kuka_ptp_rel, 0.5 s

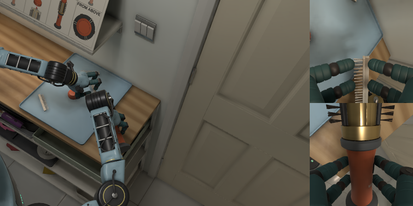R joints 87 -3 -77 74 67 -101 83, 506 73 115, 27 -7 -96, 95 -17 28, 34, tips 18 -25 130, 19 25 130, -19 24 130, -19 -24 130. L joints 76 78 -76 125 -121 65 41, 528 296 105, 64 -2 -77, 75 -18 63, 17, tips 19 16 109, 19 -17 108, -19 -16 108, -19 17 108. Torso joints 589. Base. Camera 178 -460 1213, 40 42 -81, 84 -53 13

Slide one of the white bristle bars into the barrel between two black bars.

R: GRIP(19.1)
L: PTP_REL {A1 -0.14, A2 -0.94, A3 -0.01, A4 0.80, A5 -0.96, A6 0.94, A7 1.57}
L: GRIP(1.8)
